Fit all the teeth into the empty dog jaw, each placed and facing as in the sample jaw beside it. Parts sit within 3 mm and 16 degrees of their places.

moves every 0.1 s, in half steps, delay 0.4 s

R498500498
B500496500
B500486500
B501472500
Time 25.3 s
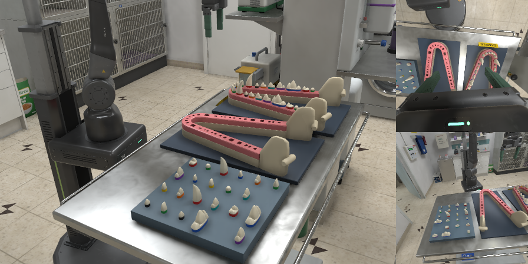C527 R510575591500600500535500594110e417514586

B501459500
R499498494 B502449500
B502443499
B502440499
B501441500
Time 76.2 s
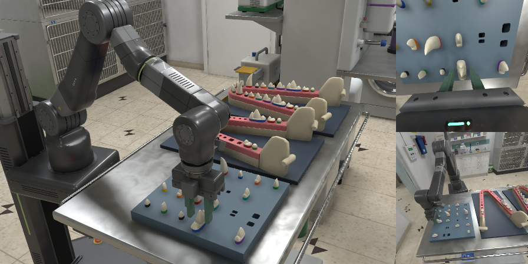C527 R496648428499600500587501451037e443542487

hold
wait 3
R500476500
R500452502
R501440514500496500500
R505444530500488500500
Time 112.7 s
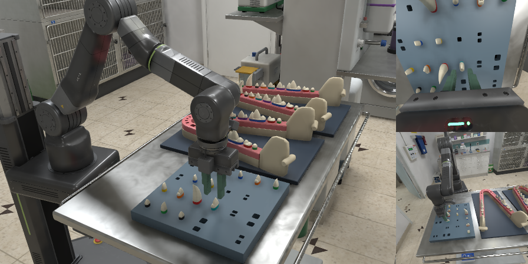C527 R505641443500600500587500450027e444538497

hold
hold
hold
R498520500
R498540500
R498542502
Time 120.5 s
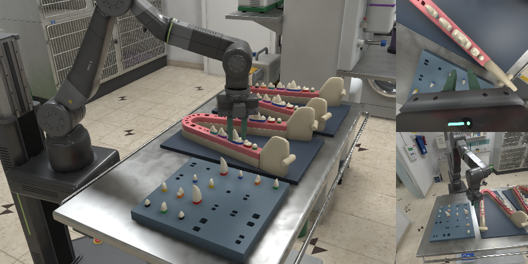C527 R525632489499600501600501493026e447535520

R515518466500522500500
R507510486
R501502496500502498500
R498498500
hold
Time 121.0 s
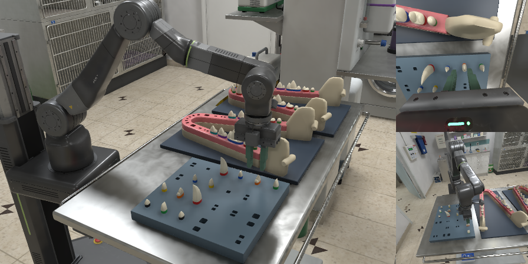C527 R535641470500600501587501451026e459546509

hold
hold
R498500502
R499498504
R498498502
hold
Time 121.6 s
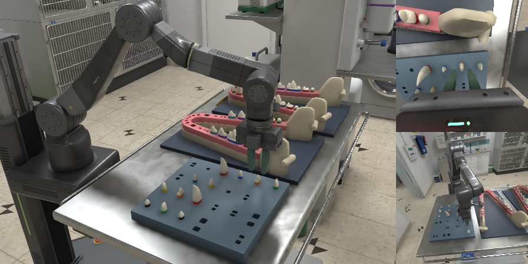C527 R535641469500600500587500450026e459547509

hold
R498520500
R498540500
R498542500
R498528500500500500474
R498514500
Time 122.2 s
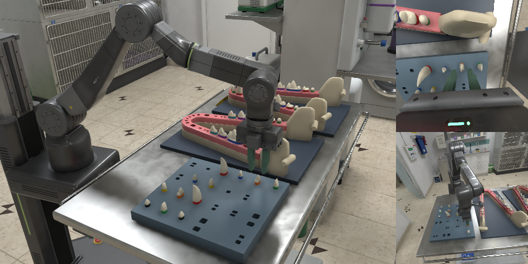C527 R535641469500600500587500450026e459547509

R498506500
hold
hold
hold
hold
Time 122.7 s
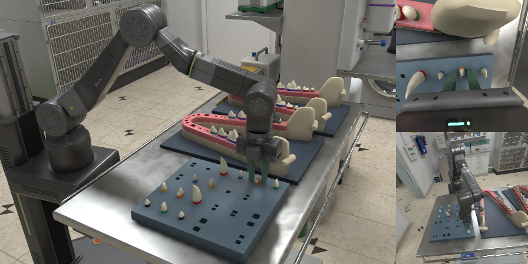C527 R535650469500600501587500450022e462550508

hold
R498476500
R498452502
R495440513500494500500
R492440528500484500500
R486442554498470500500
R479444580500456500500
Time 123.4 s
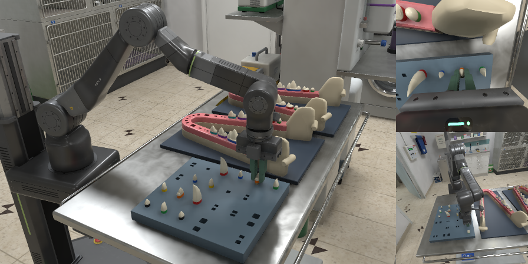C527 R535645470500600500587500450012e460548509

R474446602500444500500
R470450613500436500500
R469458618500434502500
R469466618500434502500
R471480617502434500500
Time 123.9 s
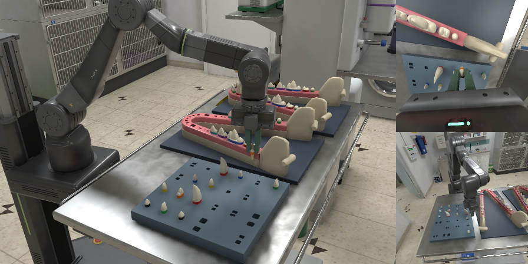C527 R531630487500600500598500482012e451537519

R471492617502434500500
R468506616500434502500
R468516616500436502500
R468520616502436500500
R470522615502436500500
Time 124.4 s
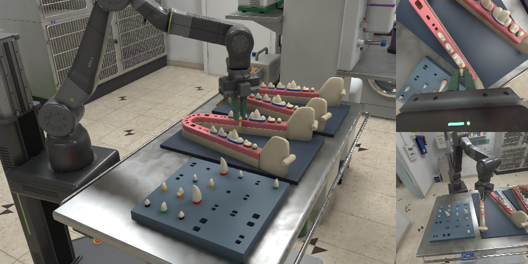C527 R524623519500600500590500544012e439529533

R472522605500440500500
R477522589500450500500
R483518561502466500500
R487514536502478500500
R493506516
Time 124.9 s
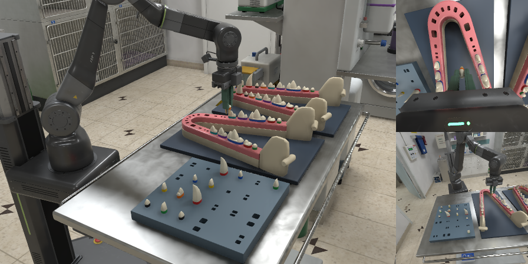C527 R517629551500600499549501587012e435527545

hold
hold
hold
hold
R497498497
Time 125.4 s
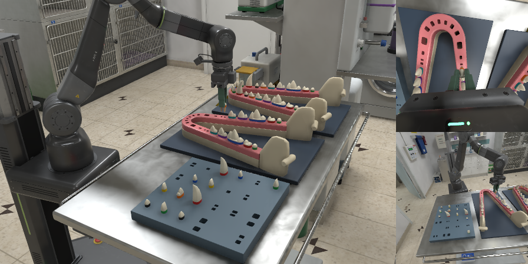C527 R515632561500600500532500595012e435528549

R497498495
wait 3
R498512498
R498526498
R498530498
R498526498
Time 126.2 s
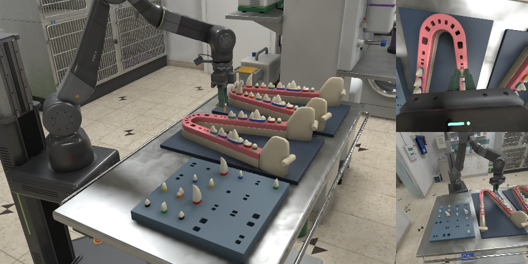C527 R515632560500600500532500595012e435528549

R498522498
R498520498
R498516498
R498510498
hold
